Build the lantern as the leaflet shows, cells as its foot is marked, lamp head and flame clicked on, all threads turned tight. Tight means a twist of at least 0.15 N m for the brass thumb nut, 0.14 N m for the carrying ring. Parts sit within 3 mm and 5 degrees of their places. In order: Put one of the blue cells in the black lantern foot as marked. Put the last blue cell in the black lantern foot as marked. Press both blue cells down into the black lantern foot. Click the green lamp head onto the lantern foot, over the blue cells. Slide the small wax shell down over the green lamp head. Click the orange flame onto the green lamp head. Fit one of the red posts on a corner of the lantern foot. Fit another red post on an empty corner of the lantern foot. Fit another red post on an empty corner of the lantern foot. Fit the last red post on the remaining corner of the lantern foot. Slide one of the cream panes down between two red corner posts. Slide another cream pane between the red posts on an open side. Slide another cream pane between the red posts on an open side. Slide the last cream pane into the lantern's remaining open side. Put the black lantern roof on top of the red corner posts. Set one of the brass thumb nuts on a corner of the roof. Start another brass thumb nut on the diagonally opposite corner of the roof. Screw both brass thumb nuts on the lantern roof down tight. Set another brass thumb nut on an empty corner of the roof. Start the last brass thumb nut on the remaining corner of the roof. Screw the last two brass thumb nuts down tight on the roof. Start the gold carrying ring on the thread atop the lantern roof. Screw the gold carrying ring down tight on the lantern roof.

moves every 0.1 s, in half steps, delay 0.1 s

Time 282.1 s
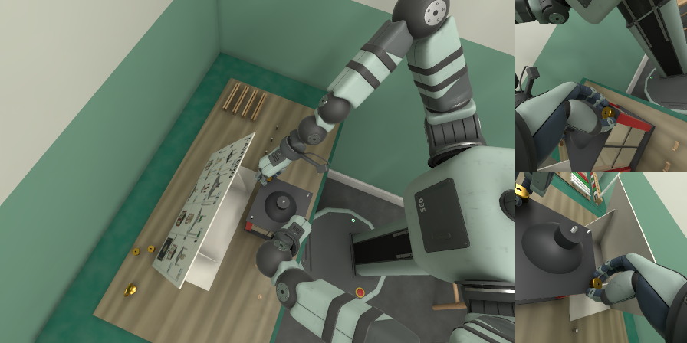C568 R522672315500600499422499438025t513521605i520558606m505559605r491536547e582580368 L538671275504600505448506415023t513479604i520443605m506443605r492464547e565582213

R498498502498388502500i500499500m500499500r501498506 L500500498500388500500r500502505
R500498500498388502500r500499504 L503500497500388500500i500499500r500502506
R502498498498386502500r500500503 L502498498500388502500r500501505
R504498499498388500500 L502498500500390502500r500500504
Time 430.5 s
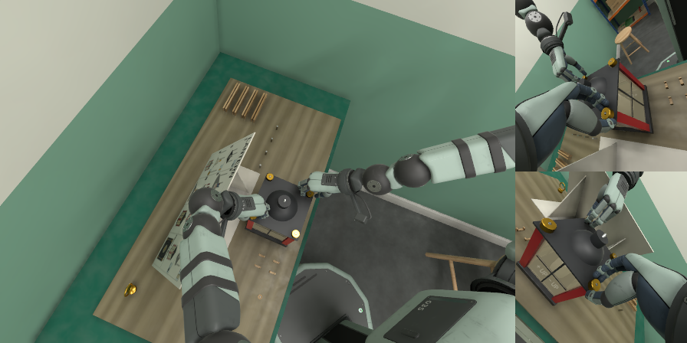C568 R551672304493600501401493507025t512520605i520557606m506558606r492535549e634582305 L511672287506600502411506455024t512480604i520443605m506443605r492464548e495589213

R502498500500388500500r500499505 L500498498500390500500r500502505
R500498500500386500500 L500500498500388500500r500501504
R500498498500388500500r500500502 L502498498502390502500r500500503e512474484
R502500498498390500500 L502498498502392502500
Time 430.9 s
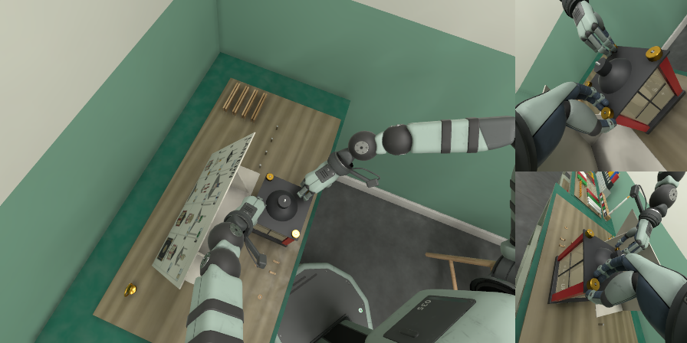C568 R551671305495600496426493433025t512520605i520559606m506558606r492533554e626589307 L510672287502600506470506405025t512480604i520442605m506442605r492466554e495584203

R504500499498396500500 L500498500500396502500e544464549
R504500499500402500500 L502498500500402500500r500500501
R502498498500408500500 L504496501502408500500
R503498497500414498500 L504496501502412500500
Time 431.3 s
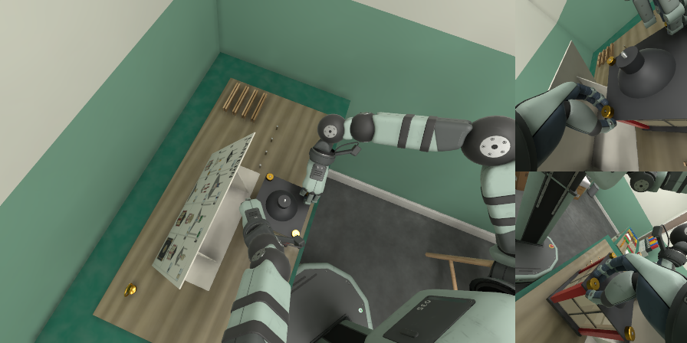C568 R551672305499600493490493401025t512521605i520559606m506558606r492534555e608597304 L510672287497600505541506409025t512480604i520442605m506442605r492466555e508575216

R505498497500420498500 L504498501502416500500
R502498498500436498500 L502498500500432500500
R502498498500456500500 L502500498500452500500
R501498496500476500500 L500500498500474500500
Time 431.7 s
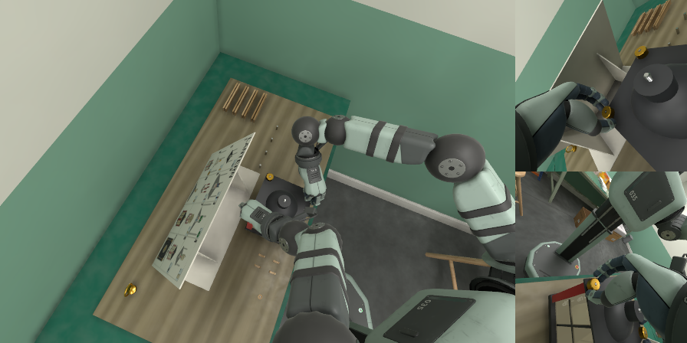C568 R551671305503600494541493409025t512521605i520559606m506558606r492534555e597603298 L510671287494600504581507442025t512480604i520442605m506442605r492466556e523573231

hold
R503500497
hold
Rt500502500i500496500m500498500 Lt500498500m500502500
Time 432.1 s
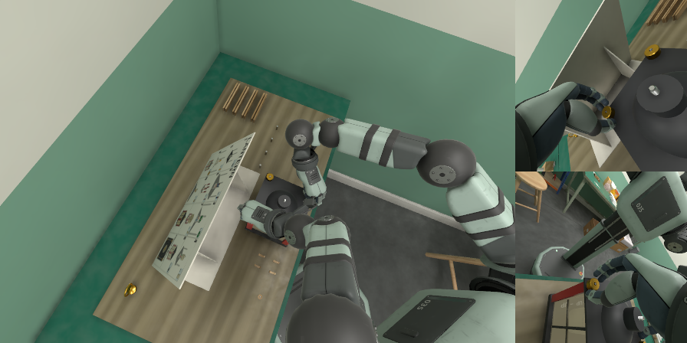C568 R551671305504600494547493412025t512521605i520559606m506558606r492534555e597603298 L510672287493600504585508448025t512480604i520442605m506442605r492466556e524574232

R502500498502502500500t500506500i500493500m500494500 L502500498500502500500t500495500i500504500m500506500
R503500497502504500500i500492500 L500500498500504500500
R503500495500512500500t500505500i500492500m500494500 L500500498500512500500t500495500i500504500m500506500
R503500497500522500500t500500499i499498499 L500498498500522500500t501500500i500504500m500500499e471504483
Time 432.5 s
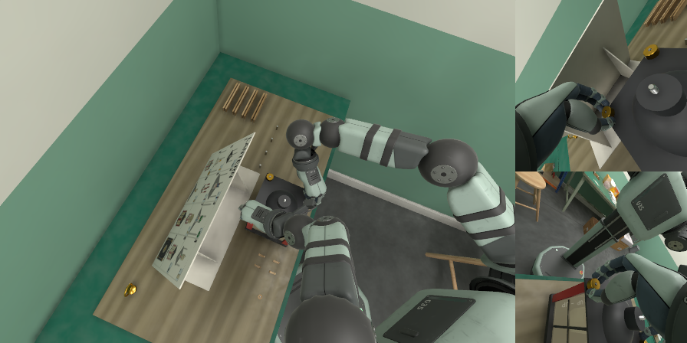C568 R551672305503600494544493410017t512523605i521552607m506553606r492534555e597602298 L510672287494600504583507445018t512476605i520446605m506446606r492466556e523573231

R502500498500544500500t501507498i499496498m500497498 L501500496500544500500t500499500i500501500m500502499
R502500498500564500500t502513496i499495497m499496497r500500498 L500500498500564500500t500494498i499502499m499504498r500500499
R502498498500578502500t503517496i499493498m499495497 L501500496500578500500t500489497i499504499m499507498r500500498e419512421
R502498498500586502500t503515496r500500497 L503500497500586500500t500488497i499505499r500500497
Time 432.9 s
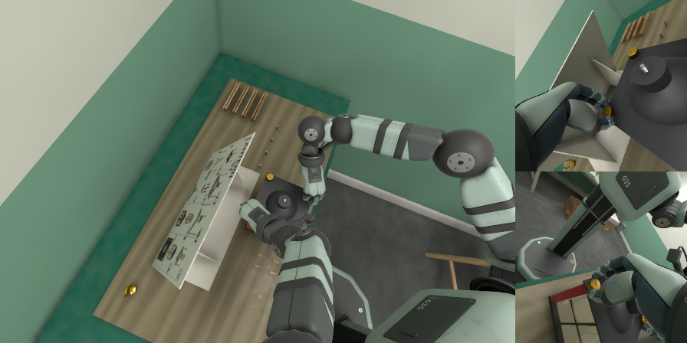C568 R551672305500600493504493400015t512524604i521551605m505552605r492534554e606598303 L510672287496600505554506416015t514475604i520446605m505448605r492466555e510574219

R503498497500592500500i498493498m500495498 L503500497502592500500t499491498
R503498497500596500500r500500498e583468523 L502498498502598500500t498493498r500500498
R501498496500600502500r500500498 L502498498502602500500t498492498i499505498r500500498
R502498498500602502500 L502498500500606500500t498493498i499504498r500500498
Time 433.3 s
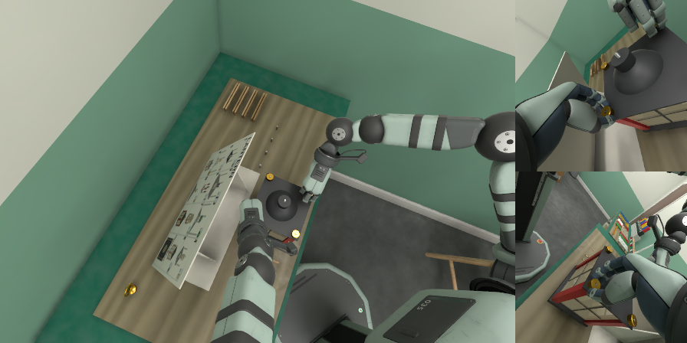C568 R551672305496600495440493420015t512524604i520551606m505552605r492534551e624590307 L510672287501600506489506401015t513475604i520447605m505448605r492466552e496583204

R502498498500606502500r500500498 L502498500500608500500t499492498r500500498
R502498498500606500500 L502498498502608500500t500491497r500500498
R500498498500606500500r500500498e525472487 L502498498502608500500t500489497r500500498
R500500498502606500500 L502498498500608500500t500488497i499505499r500499498
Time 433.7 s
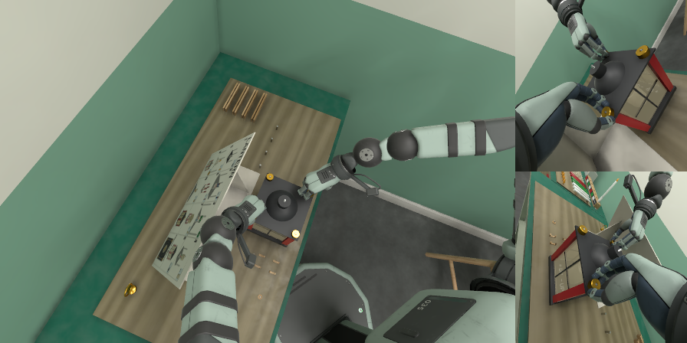C568 R551672304493600498402493484015t511524604i520551606m505552605r492534549e634584306 L510672287505600504423506437015t513475604i520447605m505448605r492466549e494588211

R503500497502606500500 L504498499500606500500m500506498
R503500497502604500500r500501499e436468457 L504498499500604500500t499488496r500499499
R501500496500602500500e417486457 L503500497500602500500r500499499
R500498498500598500500 L505500497500598500500t498490497
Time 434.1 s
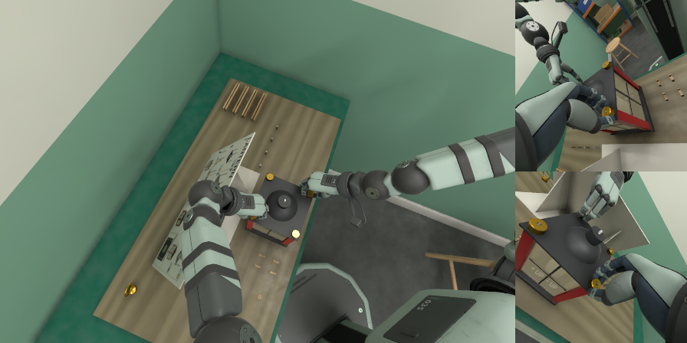C568 R551672305494600504417493555014t511525604i520552606m505553605r492535548e624577298 L510672287506600500400506507015t513474604i519447605m505448606r492465548e501594229

R500498498500594500500 L505498497500592502500t498492498i500504499m501505498
R500498498502590498500t504513496i499492497r499501499 L505498497500588502500t498490497r500499499
R500498498502584500500 L505498497498580502500t499488496i500505498m500506497
R502500498502564500500e439520462 L504498499498562500500t499489497i499504499m500505498
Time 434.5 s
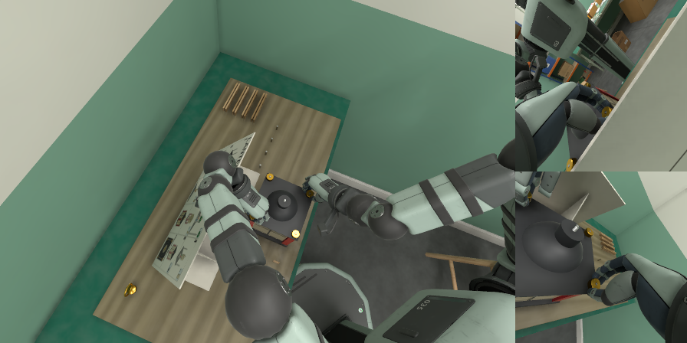C568 R551672305498600507466493594014t512525604i521551605m505552605r491536547e604576283 L510672287504600496424506565015t511475604i520448605m505448606r492464547e511600243

R503498497500544502500 L503498497498542500500t500488497
R503498497500522500500 L503498497500522500500t500490497i499502499m500504498
R502498498500508500500 Lt500491497
hold
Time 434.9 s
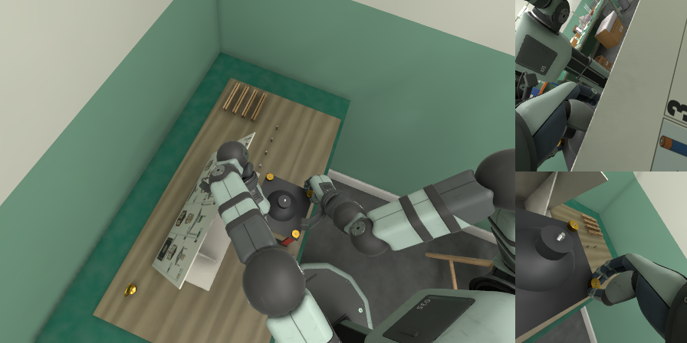C568 R551672305499600507486493599014t512525604i521552605m505552605r491536547e599579280 L510672288504600494439507579015t511475604i520447605m505448605r492464547e514601246

Lt500491498
Rt503510497i498494498m500495498 L505498497500498502500t500493499i500502500m500503499
R502498498500496500500t501503499i499498499m500498499 L505498497500496502500t500498500i500501500m500501500
R502498498500488500500t500499500i500501500m500501500 L503498497500490500500t500500499i500499500m500499500
